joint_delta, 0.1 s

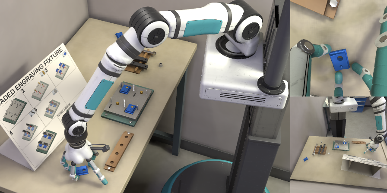R joints -36 71 73 0 36 -10, 560 364 15, 0 0 -100, 69 73 0, 58, tips 0 -37 146, 110 -35 132, 22 30 146, -22 30 147, -113 -37 129. Torso joints 874. Base. Camera 157 1304 1364, 13 -70 -70, -98 -18 1

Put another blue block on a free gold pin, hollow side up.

R500500500500500500494t500503500i503499497m497497500r502497500l500500501 B500500500
